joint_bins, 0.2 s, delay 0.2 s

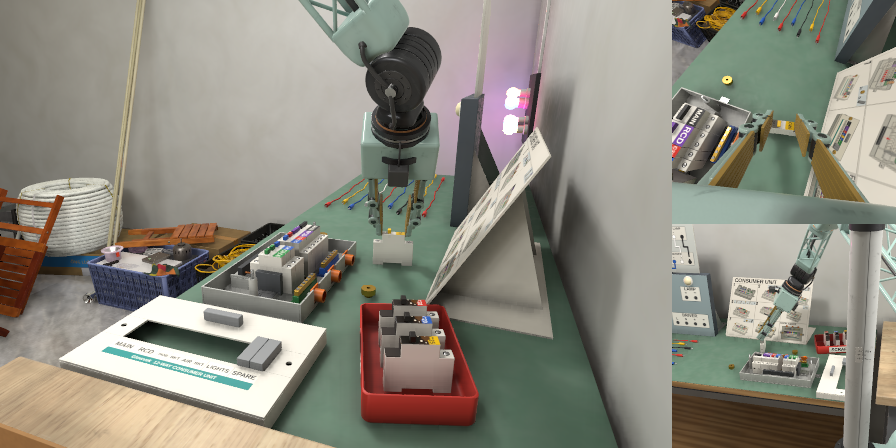R joints -33 60 77 52 42 71, 773 704 941, -12 55 -83, 98 22 0, 44. Torso joints 223. Base. Camera 937 -92 1202, -32 89 -31, 94 34 0

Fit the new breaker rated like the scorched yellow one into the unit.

128 126 129 127 129 129 49 128 128 128 128
